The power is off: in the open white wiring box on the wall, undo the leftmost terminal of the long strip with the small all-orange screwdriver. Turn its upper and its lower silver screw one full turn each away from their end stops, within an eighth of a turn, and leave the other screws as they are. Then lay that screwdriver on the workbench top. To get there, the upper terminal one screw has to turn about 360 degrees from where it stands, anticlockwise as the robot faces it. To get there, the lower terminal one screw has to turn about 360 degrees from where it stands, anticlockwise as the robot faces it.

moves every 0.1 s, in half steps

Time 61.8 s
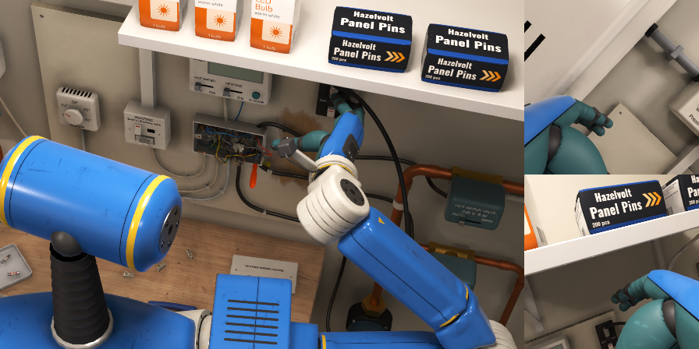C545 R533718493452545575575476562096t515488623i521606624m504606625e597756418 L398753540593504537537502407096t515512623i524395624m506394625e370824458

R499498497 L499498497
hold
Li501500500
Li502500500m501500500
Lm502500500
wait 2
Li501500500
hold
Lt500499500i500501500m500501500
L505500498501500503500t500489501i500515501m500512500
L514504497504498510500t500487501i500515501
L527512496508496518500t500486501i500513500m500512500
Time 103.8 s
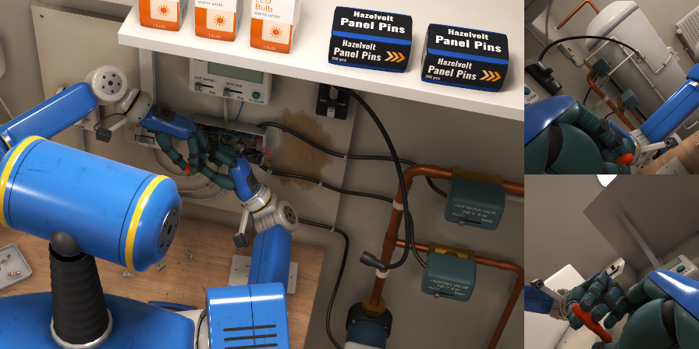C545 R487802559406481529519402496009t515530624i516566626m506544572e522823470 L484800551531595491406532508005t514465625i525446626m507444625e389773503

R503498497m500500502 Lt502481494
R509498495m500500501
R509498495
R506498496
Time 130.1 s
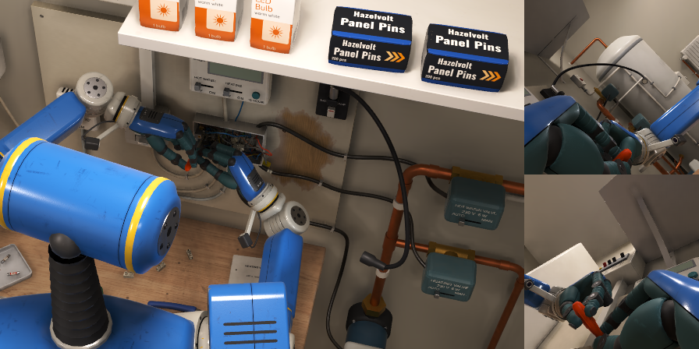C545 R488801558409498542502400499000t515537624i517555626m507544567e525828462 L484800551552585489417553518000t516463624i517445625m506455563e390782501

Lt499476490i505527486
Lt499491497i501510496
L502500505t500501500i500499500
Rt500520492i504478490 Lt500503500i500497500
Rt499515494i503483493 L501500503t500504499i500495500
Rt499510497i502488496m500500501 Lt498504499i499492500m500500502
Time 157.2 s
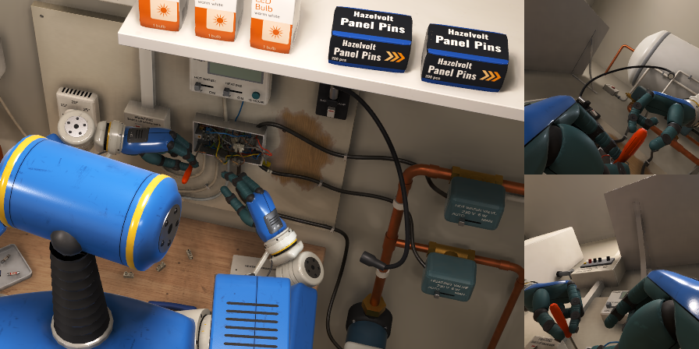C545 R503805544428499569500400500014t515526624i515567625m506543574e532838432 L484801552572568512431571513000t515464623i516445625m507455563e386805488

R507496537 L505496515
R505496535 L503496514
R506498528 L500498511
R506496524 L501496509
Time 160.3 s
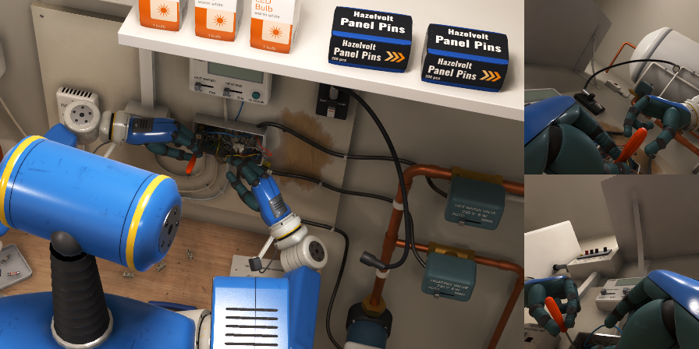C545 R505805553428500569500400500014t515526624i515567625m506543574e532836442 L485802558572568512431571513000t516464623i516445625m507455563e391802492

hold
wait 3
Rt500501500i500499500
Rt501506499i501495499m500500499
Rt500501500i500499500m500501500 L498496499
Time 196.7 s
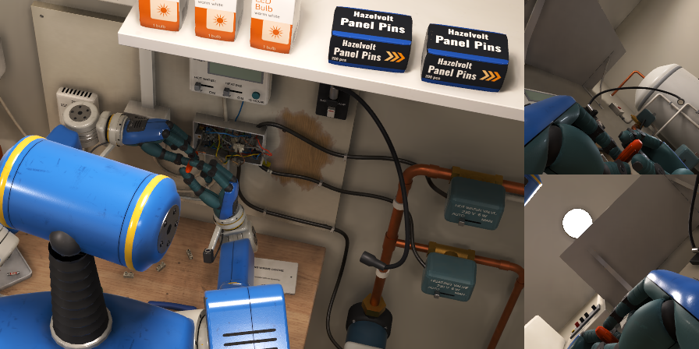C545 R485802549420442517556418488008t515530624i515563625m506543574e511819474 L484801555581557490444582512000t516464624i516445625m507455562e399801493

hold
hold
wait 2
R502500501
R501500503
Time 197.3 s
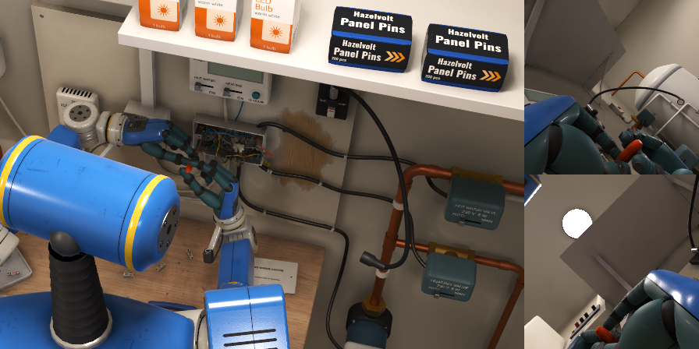C545 R485803550420443517556418488008t515530624i515563625m506543574e511819474 L484801555581557490444582512000t516464624i516445625m507455562e399801493

hold
R502498501
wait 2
R503500499
hold
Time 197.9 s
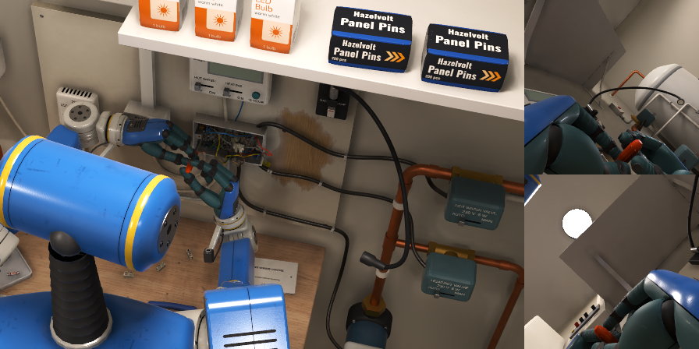C545 R485803550420443517556418488008t515530624i515563625m506543574e511818475 L484801555581558490444582512000t516464624i516445625m507455562e399801493

R503500499
R503498499
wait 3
Rt500504500i500496500
hold
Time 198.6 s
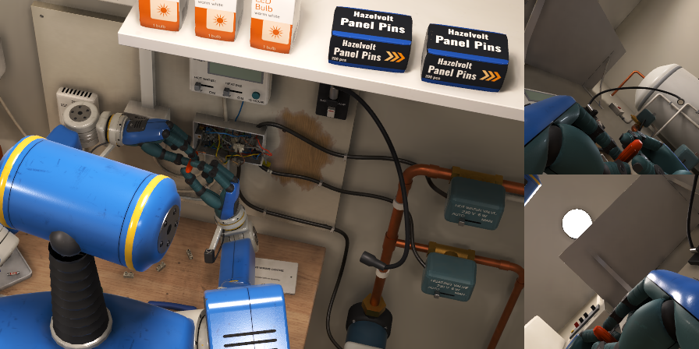C545 R485803550420443517556418488007t515531624i515562625m506543574e512818475 L484801555581558490444582512000t516464624i516445625m507455562e399801493

hold
Rt500503500i500496500
Rt500503500i500496500
Rt500503500i500496500
Rt501504499i501495498
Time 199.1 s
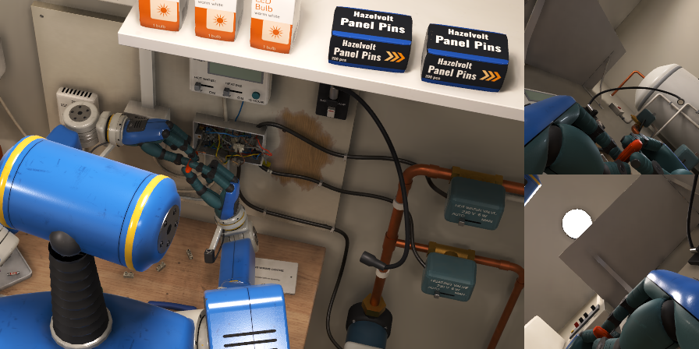C545 R485803550420443517556418488001t515535624i516558626m506543574e512818475 L484801555581558490444582512000t516464624i516445625m507455562e399801493

Rt502517493i503482492m500500498
Rt504529487i506471485m500500497
Rt504532484i507469483m500500497
Rt504532484m500500497
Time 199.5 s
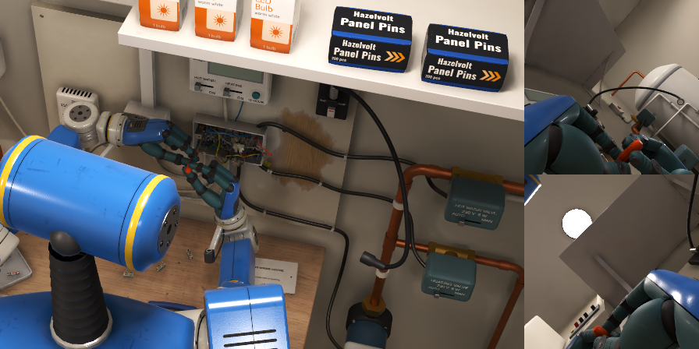C545 R485803550420443517556418488000t515537623i516556625m507544571e512818475 L484801555581558490444582512000t516464624i516445625m507455562e399801493

Ri507469483m500500497
Rm500500497
Rm500500497
hold
Rm500500497 Lt499468485
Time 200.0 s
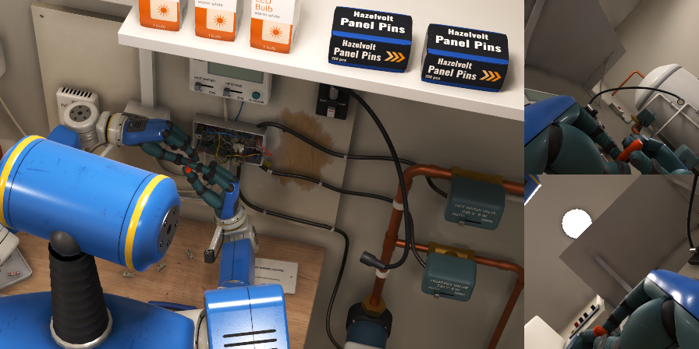C545 R485803550420442517556418488000t515537623i516556625m507544567e511818475 L484801555581557490444582512000t516464624i516445625m507455562e399801493

hold
Rm500500497
hold
hold
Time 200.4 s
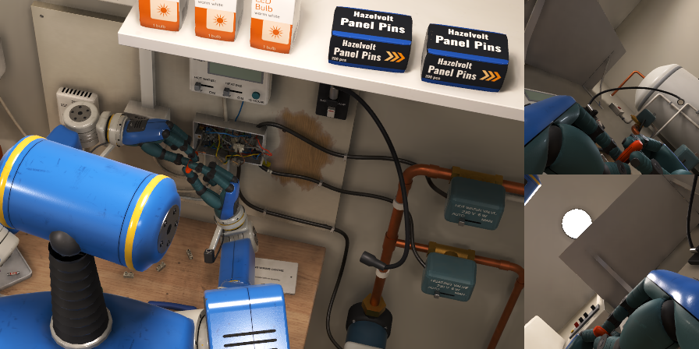C545 R485803550420442517556418488000t515537623i516556625m507544564e511818475 L484801555581557490444582512000t516464624i516446625m507455562e399801493

Rm500501499
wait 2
R501500498 L501498503
R500502500 L504496501
R498502499 L504494501
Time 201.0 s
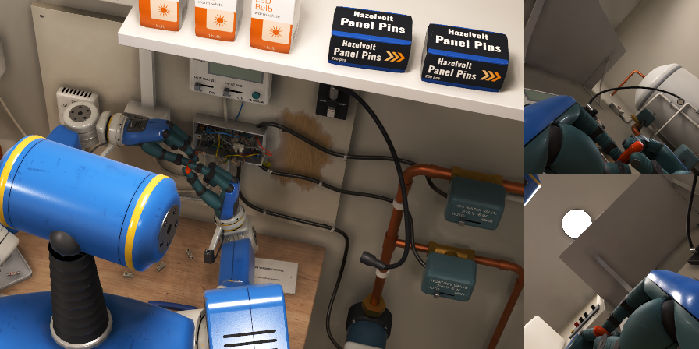C545 R485803550420442517556418488000t515537623i516556625m507545563e512818475 L484801555581558490443582512000t516465624i517447625m507455562e398801493

R498502499 L504492501
Li507532480
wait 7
Rt504530485i507468481
hold
hold
Lt501465483i507531481
hold
hold
Rt501517495
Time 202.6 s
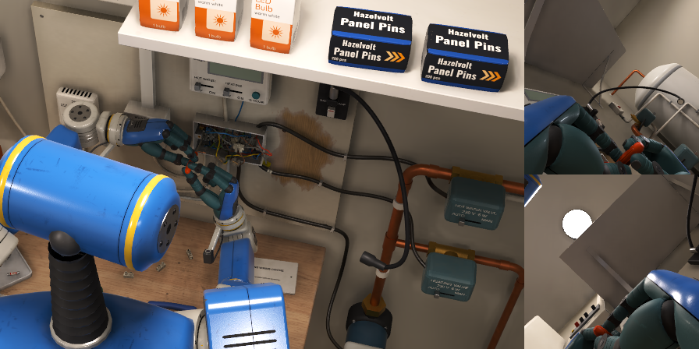C545 R485803550420442517556418487000t515538623i516556625m507545563e511818476 L484801555581558490443581512000t516466625i517447625m507455562e398801493

Rt502519494i507468482
hold
Ri506470483
hold
Rt502520493
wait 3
Li506530482
hold
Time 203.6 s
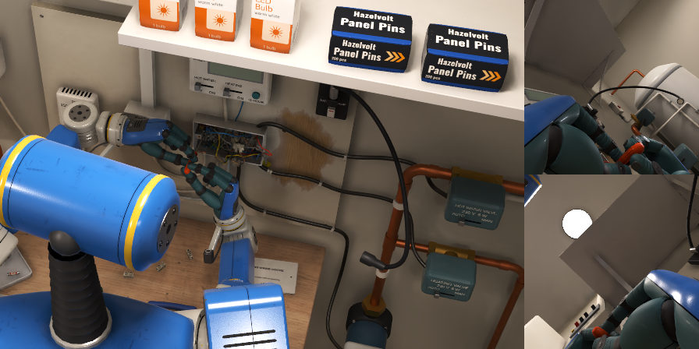C545 R485803550420442517556418487000t515536625i517555625m507545563e512818476 L484801555581558490443581512000t516466625i517448625m507455562e398801493

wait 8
R501498498
L504494501
R503496497 L504496501
R503496497 L502498501
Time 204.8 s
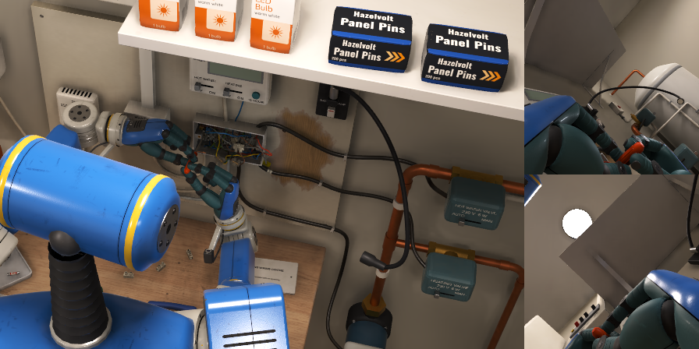C545 R485803550420443517556418488000t515535625i517554624m507545563e512818475 L484801555581558490443581512000t516466624i517447625m507455562e398801493

hold
hold
Lt502465483
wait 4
R501496496
hold
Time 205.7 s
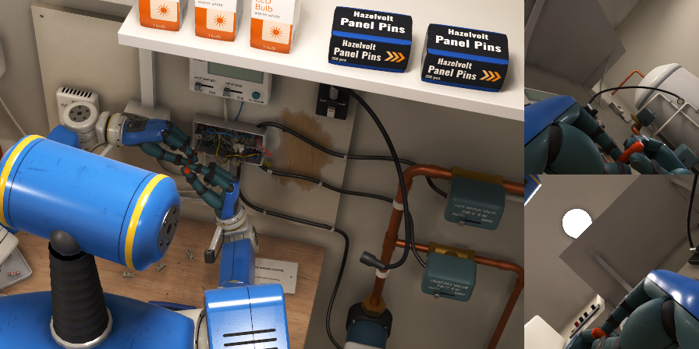C545 R485803550420443517556418488000t515534625i517553624m507545563e511819475 L484801555581558490443582512000t516465624i517447625m507455562e398801493

hold
hold
Rt501511497i503485493
Rt500499500i500499500
Rt500498500i499502500
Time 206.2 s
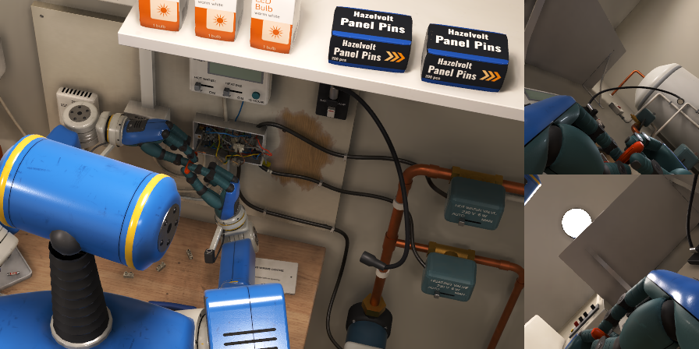C545 R486803550420443517556418488001t516533625i520554625m507545563e511819475 L484801555581558490443582512000t516465624i517447625m507455562e398801493

Rt499496500i497504500
Rt500495500i499506500m500499503
Rt500497499i498508500m500499505 Lt503464482i506530482
Rt500500499i498505500m500499504
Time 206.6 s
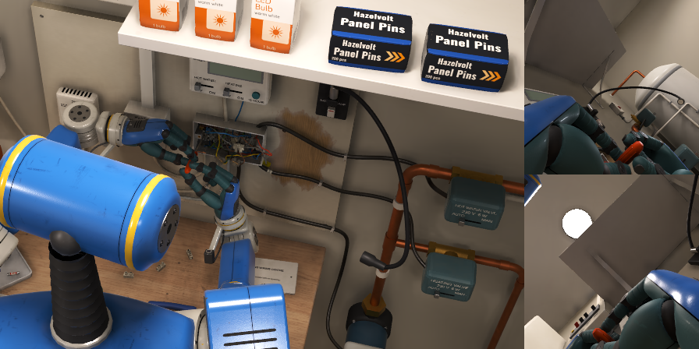C545 R485803550420443517556418488008t515529625i517559625m507544565e511819475 L484801555581558490443582512000t516465624i517447625m507455562e398801493

Rm500500507
Ri500500501
Rt500501500i500500501m499500505
hold
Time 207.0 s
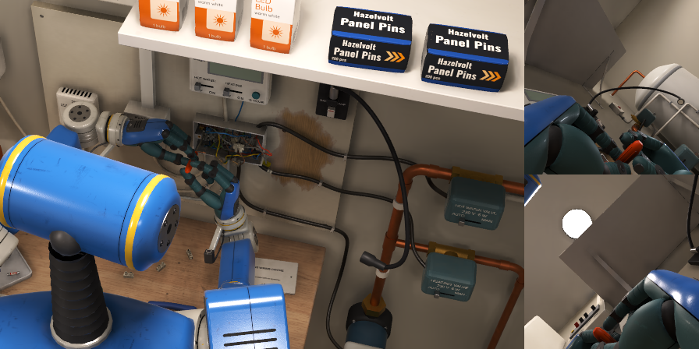C545 R485803550420443517556418488009t515530624i515563625m507544572e511819475 L484801555581558490444582512000t516465624i516446625m507455562e398801493

hold
R501498498499500504500m500500501
R499498497498504510500
R500500496498506516500e492502499
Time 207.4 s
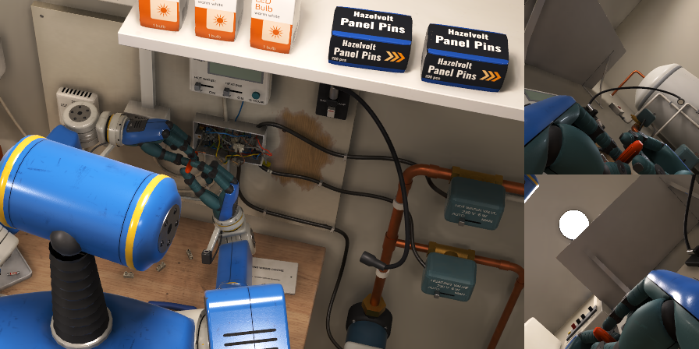C545 R485803550423439518559420488008t515530624i515563626m506543574e510819474 L484801555581558490444582512000t516465624i516446625m507455562e398801493

R500500496497508518500
R499500497496508520500
R497500497497508518500
R497500497498506514500 L501498503
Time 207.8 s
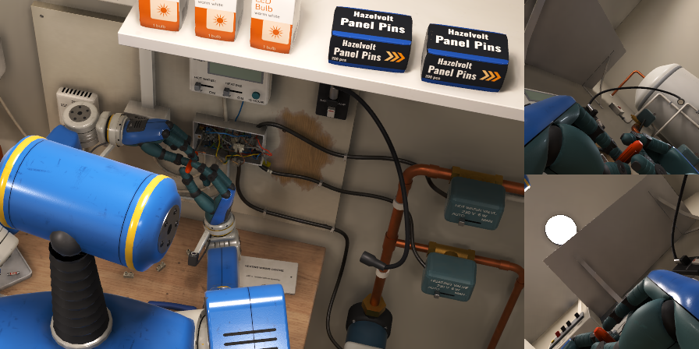C545 R485803549432431523568428486008t515530624i515563626m506543574e507820473 L484801555581558490444582512000t516465624i516446625m507455562e398801493

hold
hold
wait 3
R502496501
hold
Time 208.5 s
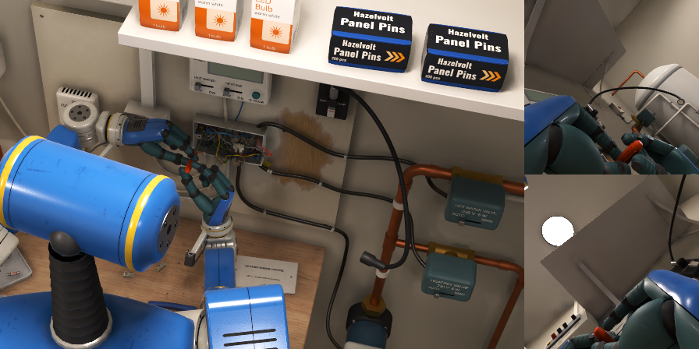C545 R485803549433429524569429485008t515530624i515563626m506543574e506819473 L484801555581558490444582512000t516465624i516446625m507455562e398801493

hold
hold
hold
R500500500
hold
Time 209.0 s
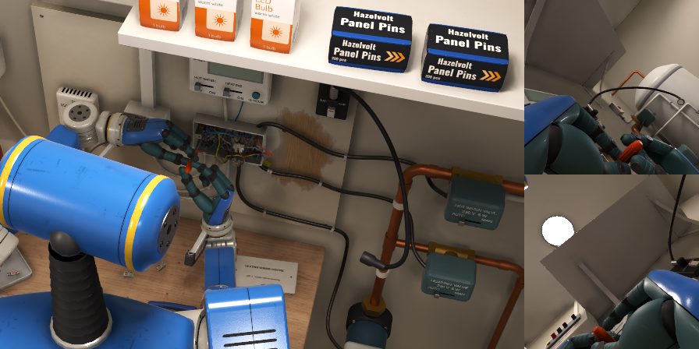C545 R485803550433429524569429485008t515530624i515563626m506543574e506819474 L484801555581558490444582512000t516465624i516446625m507455562e398801493

hold
hold
Rt500505500i500494500
hold
Rt500505500i501493500
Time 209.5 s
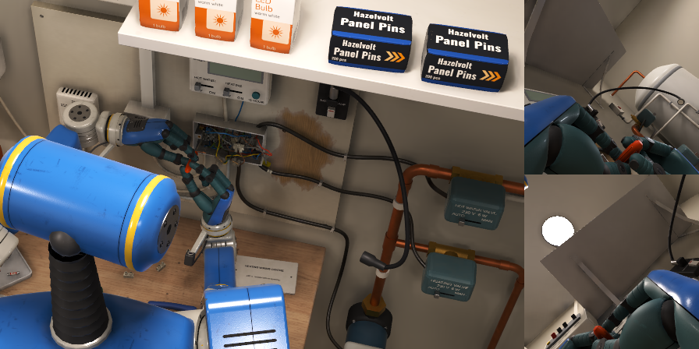C545 R485803550433429524569429485002t515534624i516559626m506543574e506819474 L484801555581558490444582512000t516465624i516446625m507455562e398801493

Rt500505500i501493500
Rt500501500i501497499
Rt501513495i502485493m500500499
Rt503526489i505473486m500500497
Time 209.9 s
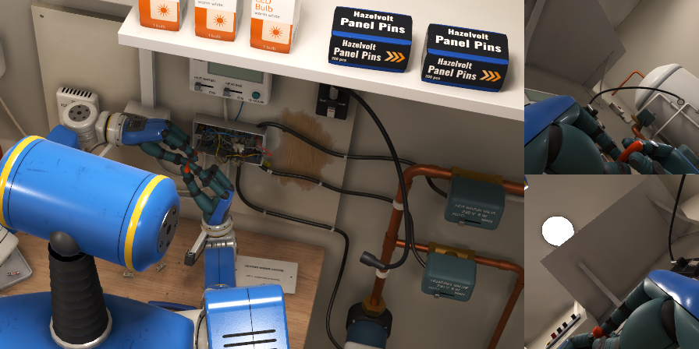C545 R485803550433429524569429485000t515535624i516555626m506543574e506819474 L484801555581558490444582512000t516465624i516446625m507455562e398801493

Rt505535482i508466479
Ri507467480m500500497
Ri507466480m500500497
Rm500500497
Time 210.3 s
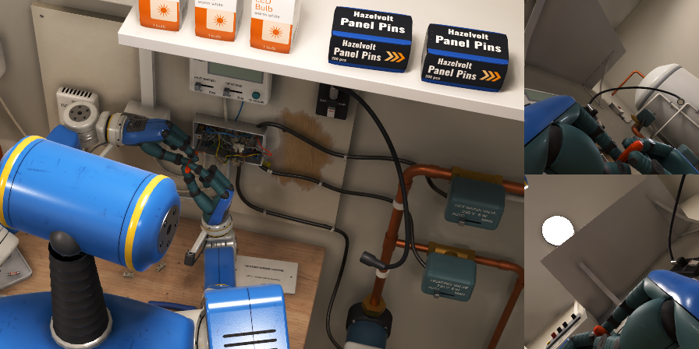C545 R485803550433430524569429485000t515537624i516556626m506544570e506819474 L484801555581558490444582512000t516465624i516446625m507455562e398801493

Rm500500497
hold
Rm500500497
hold
Rm500500497
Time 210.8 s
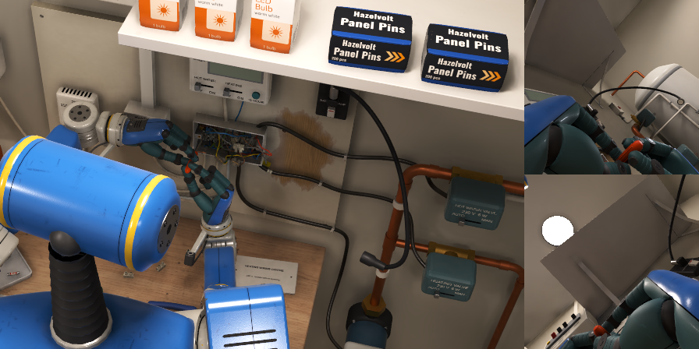C545 R485803550433430524569429485000t515537624i516556626m506544566e506819474 L484801555581558490444582512000t516465624i516446625m507455562e398801493

hold
hold
Rm500501498
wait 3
R502496501 L503498503
R503496503 L502498505
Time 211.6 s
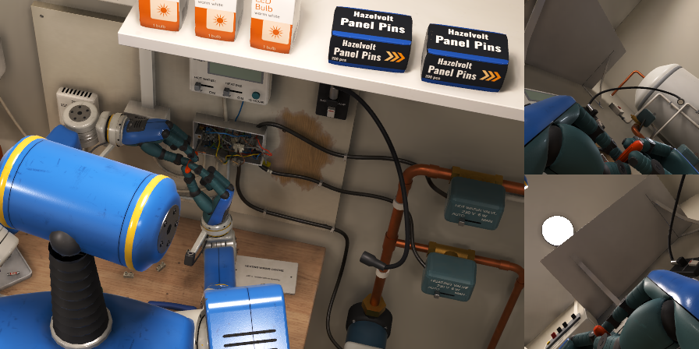C545 R485803550433430524569429485000t515537624i516556626m506545563e506819474 L484801555581558490444582512000t516465624i516446625m507455562e398801493

R504496506 L503498508
R503498508498500499500 L503500510
R505498509497502490500 L503500510500498494500
R508498507495502481500e526524478 L501504509499496487500
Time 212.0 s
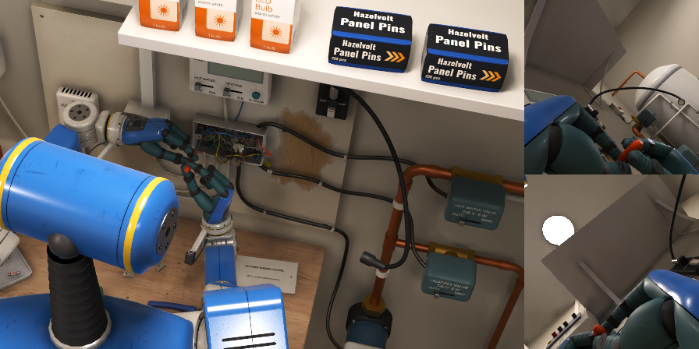C545 R485803550433430524569429485000t516537624i517556626m506545563e507818475 L484801555581557490444582512000t516465624i516446625m507455562e399801494

R509496506493500474500 L501504507499496482500
R509496506492500473500 L503504508497496481500
R509496506492500471500e518524471 L503504508497496481500
R507496505494502472500 L501504507499494482500
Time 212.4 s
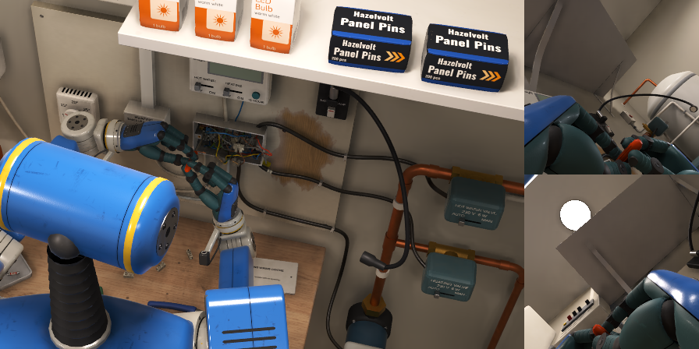C545 R485802550421445527554417488000t517537624i517555626m506545563e512824468 L484801555588546491455589510000t517464624i516446625m507455562e401804491

R506496507494502472500 L501504509499494482500
R506498507493500474500 L501504509499496482500
R506500507494500483500
R504502506 L503502508498498495500
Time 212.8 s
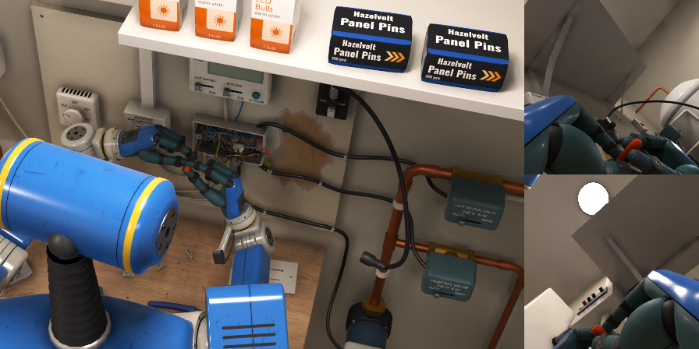C545 R485802550413460528540409491000t517536624i517555625m506545563e516827465 L484801555593537492464593508000t517464624i516445625m507455562e403807489

hold
hold
Lt501466483
hold
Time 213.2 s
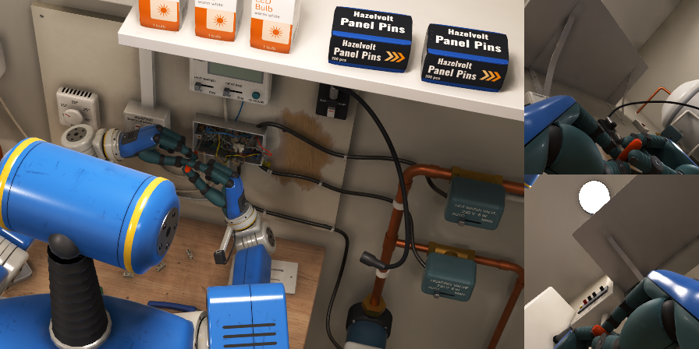C545 R485802550413460528539408491000t517536624i517555625m506545563e516827464 L484801555593536492464593508000t517464624i516445625m507455562e403808489

hold
R503500508497500492500 L503502510499498491500
R503498508495500485500 L503504510497496481500
R505498509495502481500 L503504510495494474500
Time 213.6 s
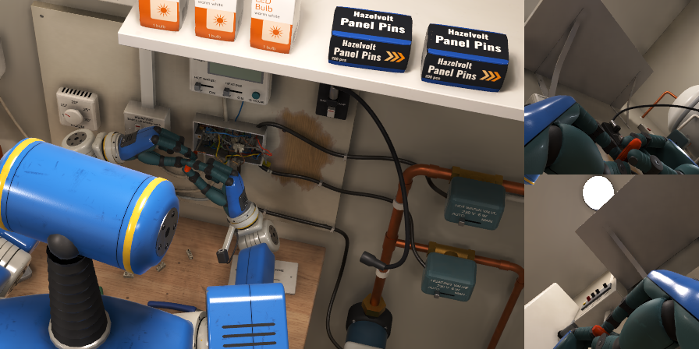C545 R485802550411464529535407492000t517536624i517555625m506545563e517828464 L484801555595531492469595507000t517464624i516445625m507455562e405808489

R506500511497502481500 L503504510495494474500
R506500511496500483500 L503506510497496475500
R504500510496500483500 L503504510496496477500
Rt501534483 L503504510496496483500
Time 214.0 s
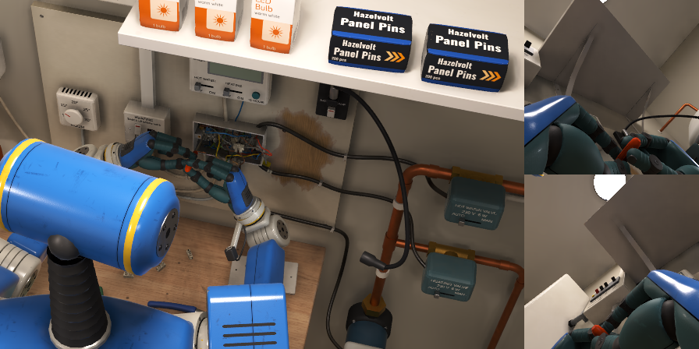C545 R485802550408474529525403494000t518536624i517554625m506545563e521828462 L484801555599516494485599504000t516463623i516445625m507455562e409810487

R504504512496502494500
hold
Lt502468484i507534481
hold
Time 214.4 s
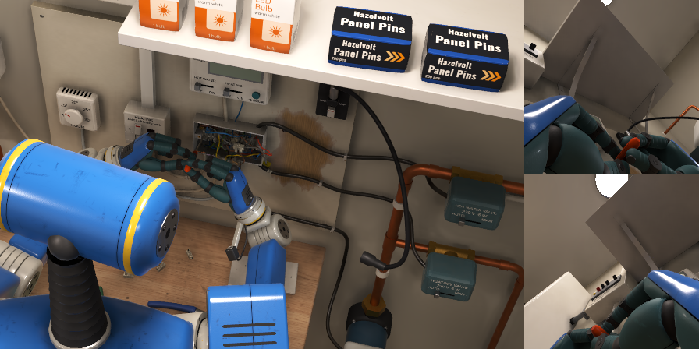C545 R485802550407476530523403494000t518535624i517554625m506545563e522828462 L483802555599513495488599503000t516462623i516444626m507455562e410811486

R504504510
L504498510
hold
Rt501536482i506468481
R504504512497500497500 L503498510500498496500
